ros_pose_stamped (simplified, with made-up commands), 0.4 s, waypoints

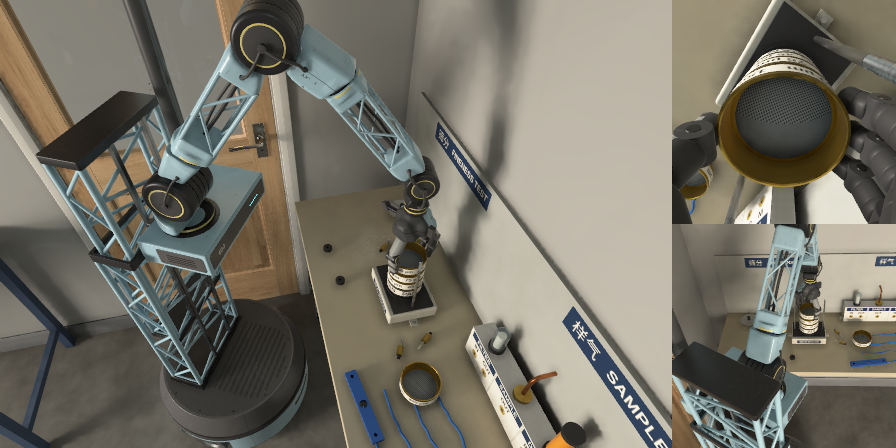R 654 119 190, 1 0 -100, 49 87 0, 97, tips 0 -62 176, 30 52 178, 0 59 178, -30 50 178. Base. Camera 689 -664 1093, -21 67 -71, 96 28 -2
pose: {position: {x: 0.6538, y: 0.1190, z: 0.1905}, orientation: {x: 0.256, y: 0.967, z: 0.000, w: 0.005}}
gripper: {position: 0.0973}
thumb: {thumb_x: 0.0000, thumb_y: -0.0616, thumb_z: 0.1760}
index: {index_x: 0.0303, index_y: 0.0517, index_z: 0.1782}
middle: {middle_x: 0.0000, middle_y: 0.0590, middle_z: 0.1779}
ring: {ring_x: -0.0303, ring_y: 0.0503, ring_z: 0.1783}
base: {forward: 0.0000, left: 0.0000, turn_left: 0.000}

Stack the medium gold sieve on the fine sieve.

pose: {position: {x: 0.6538, y: 0.1192, z: 0.1843}, orientation: {x: 0.256, y: 0.967, z: 0.000, w: 0.005}}
gripper: {position: 0.0823}
thumb: {thumb_x: 0.0000, thumb_y: -0.0344, thumb_z: 0.1740}
index: {index_x: 0.0303, index_y: 0.0366, index_z: 0.1767}
middle: {middle_x: 0.0000, middle_y: 0.0409, middle_z: 0.1771}
ring: {ring_x: -0.0303, ring_y: 0.0343, ring_z: 0.1766}
base: {forward: 0.0001, left: 0.0000, turn_left: 0.000}
